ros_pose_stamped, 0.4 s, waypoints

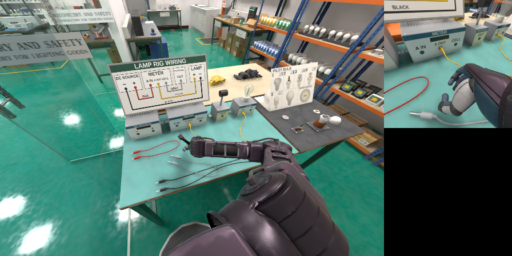R 453 -247 871, 43 37 -82, 41 -89 -19, 12, tips 14 22 90, 14 57 92, 6 36 62, -9 34 55, -18 33 50. Base. Camera 115 -48 1440, 56 -39 -74, -57 -82 0
pose: {position: {x: 0.4533, y: -0.2467, z: 0.8706}, orientation: {x: -0.938, y: -0.176, z: -0.258, w: 0.148}}
gripper: {position: 0.0119}
thumb: {thumb_x: 0.0144, thumb_y: 0.0223, thumb_z: 0.0900}
index: {index_x: 0.0142, index_y: 0.0572, index_z: 0.0915}
middle: {middle_x: 0.0056, middle_y: 0.0364, middle_z: 0.0622}
ring: {ring_x: -0.0085, ring_y: 0.0337, ring_z: 0.0553}
little: {little_x: -0.0182, little_y: 0.0328, little_z: 0.0502}
base: {forward: 0.0000, left: 0.0000, turn_left: 0.000}

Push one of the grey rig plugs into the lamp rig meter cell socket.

pose: {position: {x: 0.4296, y: -0.2156, z: 0.8412}, orientation: {x: -0.907, y: -0.308, z: -0.273, w: 0.092}}
gripper: {position: 0.0132}
thumb: {thumb_x: 0.0144, thumb_y: 0.0222, thumb_z: 0.0900}
index: {index_x: 0.0138, index_y: 0.0577, index_z: 0.0916}
middle: {middle_x: 0.0056, middle_y: 0.0360, middle_z: 0.0616}
ring: {ring_x: -0.0086, ring_y: 0.0336, ring_z: 0.0553}
little: {little_x: -0.0180, little_y: 0.0329, little_z: 0.0501}
base: {forward: -0.0001, left: -0.0002, turn_left: 0.000}
